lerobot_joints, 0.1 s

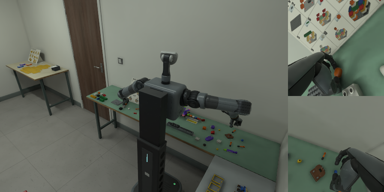R joints 24 95 -52 99 -126 36 -117, 497 -459 923, -1 1 -100, 91 -42 -1, 13, tips 17 26 107, 26 67 109, 6 44 75, -13 41 67. L joints -1 57 -4 49 82 -28 -42, 386 749 780, -3 21 -98, -99 -15 0, 10, tips 17 -28 107, 26 -64 108, 6 -44 72, -13 -40 64. Torso joints 757. Base. Camera -989 -594 1889, 71 54 -46, 61 -80 0
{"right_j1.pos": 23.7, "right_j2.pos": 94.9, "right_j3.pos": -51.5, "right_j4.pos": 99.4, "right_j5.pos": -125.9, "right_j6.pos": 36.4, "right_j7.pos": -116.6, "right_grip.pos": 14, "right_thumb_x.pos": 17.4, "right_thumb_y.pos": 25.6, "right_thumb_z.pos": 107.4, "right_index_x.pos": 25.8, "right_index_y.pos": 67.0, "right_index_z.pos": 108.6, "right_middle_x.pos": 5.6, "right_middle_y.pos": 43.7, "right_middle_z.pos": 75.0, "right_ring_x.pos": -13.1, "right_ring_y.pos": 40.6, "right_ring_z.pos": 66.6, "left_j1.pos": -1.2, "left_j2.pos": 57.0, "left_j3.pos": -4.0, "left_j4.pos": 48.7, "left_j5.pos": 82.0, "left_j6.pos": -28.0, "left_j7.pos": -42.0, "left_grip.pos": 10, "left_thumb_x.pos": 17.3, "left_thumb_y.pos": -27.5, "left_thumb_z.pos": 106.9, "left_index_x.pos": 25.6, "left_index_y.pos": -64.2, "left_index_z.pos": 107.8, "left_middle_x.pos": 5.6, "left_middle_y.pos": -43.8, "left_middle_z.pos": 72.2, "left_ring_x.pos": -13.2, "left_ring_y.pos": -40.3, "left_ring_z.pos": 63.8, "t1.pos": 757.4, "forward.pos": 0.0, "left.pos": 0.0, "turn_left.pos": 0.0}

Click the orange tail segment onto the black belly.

{"right_j1.pos": 23.7, "right_j2.pos": 95.0, "right_j3.pos": -51.5, "right_j4.pos": 99.5, "right_j5.pos": -126.0, "right_j6.pos": 36.5, "right_j7.pos": -116.6, "right_grip.pos": 14, "right_thumb_x.pos": 17.4, "right_thumb_y.pos": 25.1, "right_thumb_z.pos": 107.6, "right_index_x.pos": 25.7, "right_index_y.pos": 67.2, "right_index_z.pos": 108.6, "right_middle_x.pos": 5.6, "right_middle_y.pos": 43.7, "right_middle_z.pos": 74.8, "right_ring_x.pos": -13.0, "right_ring_y.pos": 40.6, "right_ring_z.pos": 66.7, "left_j1.pos": -1.7, "left_j2.pos": 57.2, "left_j3.pos": -4.1, "left_j4.pos": 49.3, "left_j5.pos": 81.6, "left_j6.pos": -28.0, "left_j7.pos": -41.4, "left_grip.pos": 0, "left_thumb_x.pos": 18.3, "left_thumb_y.pos": -34.5, "left_thumb_z.pos": 104.9, "left_index_x.pos": 25.6, "left_index_y.pos": -57.7, "left_index_z.pos": 105.9, "left_middle_x.pos": 5.6, "left_middle_y.pos": -43.8, "left_middle_z.pos": 69.9, "left_ring_x.pos": -13.2, "left_ring_y.pos": -40.3, "left_ring_z.pos": 61.5, "t1.pos": 757.3, "forward.pos": 0.1, "left.pos": 0.0, "turn_left.pos": 0.0}
